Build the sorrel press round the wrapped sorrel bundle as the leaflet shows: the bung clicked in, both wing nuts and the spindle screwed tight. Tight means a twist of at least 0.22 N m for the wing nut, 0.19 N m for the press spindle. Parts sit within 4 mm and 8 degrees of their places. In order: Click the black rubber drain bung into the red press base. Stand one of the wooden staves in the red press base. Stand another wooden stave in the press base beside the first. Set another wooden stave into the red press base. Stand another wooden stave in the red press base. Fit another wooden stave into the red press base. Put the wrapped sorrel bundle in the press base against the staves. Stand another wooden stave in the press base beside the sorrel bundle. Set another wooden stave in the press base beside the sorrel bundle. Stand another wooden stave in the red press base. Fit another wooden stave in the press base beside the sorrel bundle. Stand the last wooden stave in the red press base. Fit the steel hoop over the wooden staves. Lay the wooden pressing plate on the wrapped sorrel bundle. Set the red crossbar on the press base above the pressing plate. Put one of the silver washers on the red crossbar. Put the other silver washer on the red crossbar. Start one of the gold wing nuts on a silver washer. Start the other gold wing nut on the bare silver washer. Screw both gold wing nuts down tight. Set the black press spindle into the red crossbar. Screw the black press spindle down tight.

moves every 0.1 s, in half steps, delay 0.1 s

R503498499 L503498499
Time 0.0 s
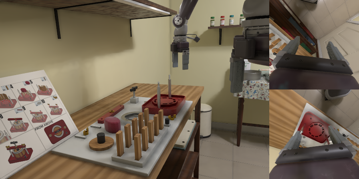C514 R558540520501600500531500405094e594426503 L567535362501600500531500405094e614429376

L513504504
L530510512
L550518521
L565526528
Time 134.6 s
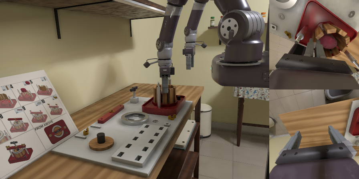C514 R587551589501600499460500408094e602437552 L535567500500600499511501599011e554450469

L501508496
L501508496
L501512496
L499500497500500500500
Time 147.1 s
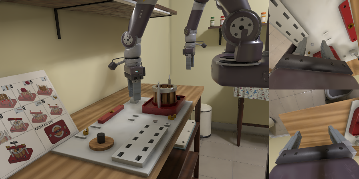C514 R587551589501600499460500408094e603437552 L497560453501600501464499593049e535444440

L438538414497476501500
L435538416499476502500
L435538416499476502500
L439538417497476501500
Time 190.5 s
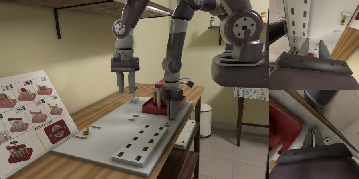C514 R539587469500600500544500410012e561464479 L492550442500600500409500541034e536440431

R502498501500500500487
hold
hold
hold
R502494501
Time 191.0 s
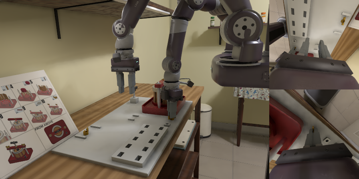C514 R538587469501600500544500410004e560464479 L492550442500600500409500541034e536440431

R504476501
R504454506
R510440520500496500500
R517432537500492500500
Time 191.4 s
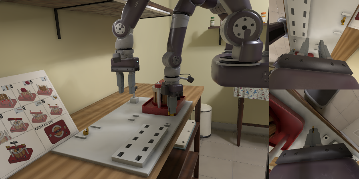C514 R539578471500600500545500411004e564456481 L492550442500600500409500541034e536440431

R520426555500490500500
R520422568501488498500
R518422573503486499500
R513424576503486499500
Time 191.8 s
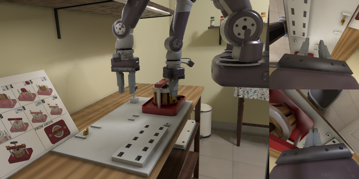C514 R542564482500600499552499414004e570445490 L492550442500600500409500541034e536440431

R510426579503486499500
R509430583503486499500
R506444590503484499500
R505462601503482499500
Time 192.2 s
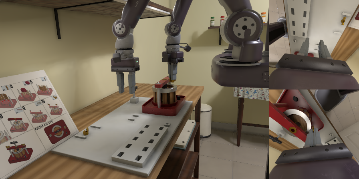C514 R544547502500600499562499422004e582432504 L492550442500600500409500541034e536440431

R499478607502482501500
R499490607503482499500
R497496598503482499500
R498500582504486501500
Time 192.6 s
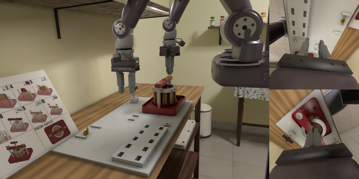C514 R544544521500600499571499430004e584430513 L492550442500600500409500541034e536440431

R498506556504490501500
R500510532
R500508513
hold
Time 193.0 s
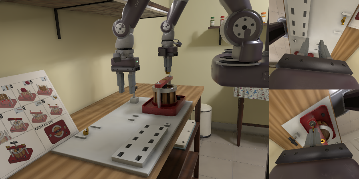C514 R543546532500600500575500434004e582432519 L492550442500600500409500541034e536440431

hold
R503500499500498500500
hold
hold
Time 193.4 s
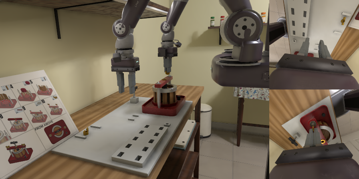C514 R543547532500600500576500435004e582433519 L492550442500600500409500541034e536440431

hold
R503498503
R506498506
R510498508
R510498509
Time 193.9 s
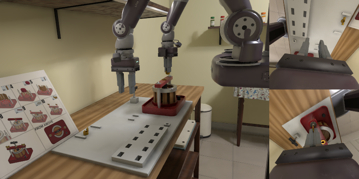C514 R543547533500600500576500435004e582433520 L492550442500600500409500541034e536440431

R510498509501500498500
R510500509
R508500509
R506500506
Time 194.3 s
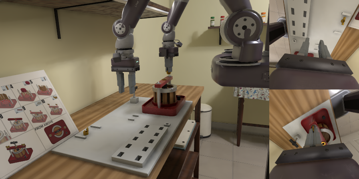C514 R545547535501600500576499435004e582432521 L492550442500600500409500541034e536440431

R506504502
R504508499
R503510499
R502510501
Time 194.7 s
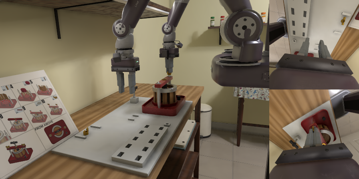C514 R546548535501600500576499435004e582433522 L492550442500600500409500541034e536440431

R502498501
hold
hold
hold
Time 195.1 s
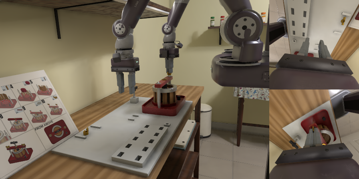C514 R546548535501600500576499435004e582433522 L492550442500600500409500541034e536440431

hold
hold
R500498500 L484512499500498500500
L463528498500494500497
L442544496500492500500
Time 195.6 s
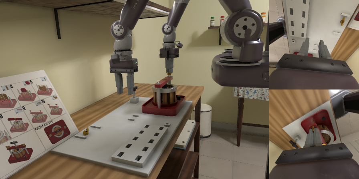C514 R546548535501600500576499435004e582433522 L488553442501600500408501539031e532443432

L428552495499490502497
L422558493499488502500
L418560494501488503500
L418562494501488503500
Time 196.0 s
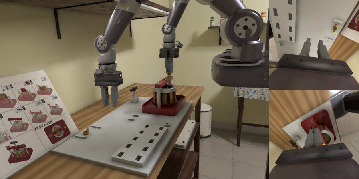C514 R546548535501600500576499435004e582433522 L474564441502600500405502532028e522454432

L418560494499488502500
L424556494499488504500
L432552495501490504497
L448540498501492504497
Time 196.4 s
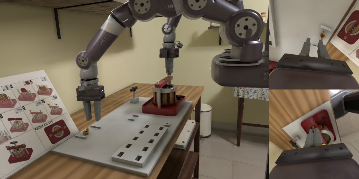C514 R546548535501600500576499435004e582433522 L456577440502600500403502523028e511474432

L465528497
L484514499501498503500
L496506501
hold
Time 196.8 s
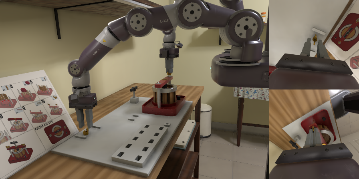C514 R546548535501600500576499435004e582433522 L450582440501600501402501521025e507487431

hold
hold
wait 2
L501502498500498500488
L501506498
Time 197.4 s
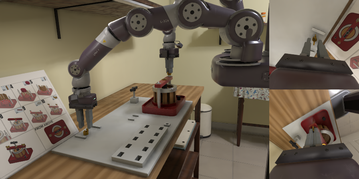C514 R546548535501600500576499435004e582433522 L450583440500600501402500520022e507487431

L498508499500498500500
L498508499
L500508500499498502500
L502508501
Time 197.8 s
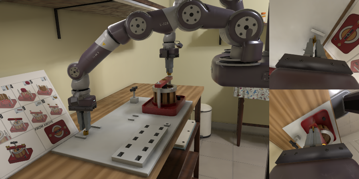C514 R546548535501600500576499435004e582433522 L449585439501600500402500519013e507490431

L502506501500500500500
L502508501
L502508501
L503508499
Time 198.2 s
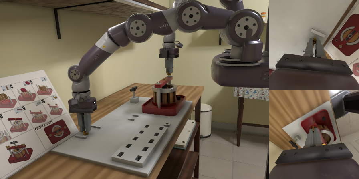C514 R546548535501600500576499435004e582433522 L449587440500600500402500519013e507492431

L503508499
R502498501 L502498501
L503498499
hold
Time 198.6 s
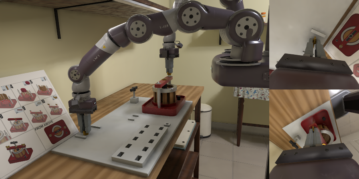C514 R546548535501600500576499435004e582433522 L449587440500600500402500519013e506492431

hold
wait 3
L504498499500500500487
hold
hold
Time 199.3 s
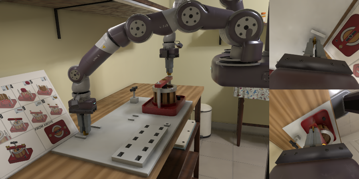C514 R546548535501600500576499435004e582433522 L449587439500600500402500519011e507492431

L502498501
L502494501
L502476501
L504458501500498500500
L514456509500490500500
